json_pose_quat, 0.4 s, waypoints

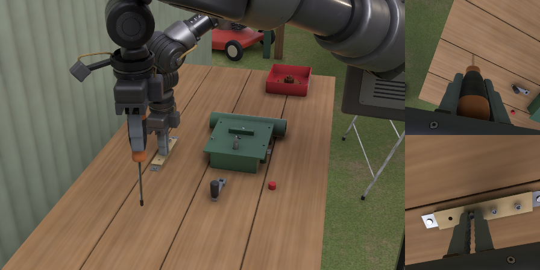R 584 0 23, 0 0 -100, 8 -100 0, 8. L 451 391 293, 0 0 -100, 30 -95 0, 29. Base. Camera 98 1060 721, 29 -82 -49, -94 -33 -1
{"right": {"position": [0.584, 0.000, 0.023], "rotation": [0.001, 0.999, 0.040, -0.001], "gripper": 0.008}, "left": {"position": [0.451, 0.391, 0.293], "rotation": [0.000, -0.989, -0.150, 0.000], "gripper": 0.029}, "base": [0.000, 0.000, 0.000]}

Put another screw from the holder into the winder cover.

{"right": {"position": [0.582, -0.002, 0.071], "rotation": [0.001, 0.961, 0.275, 0.000], "gripper": 0.000}, "left": {"gripper": 0.000}}
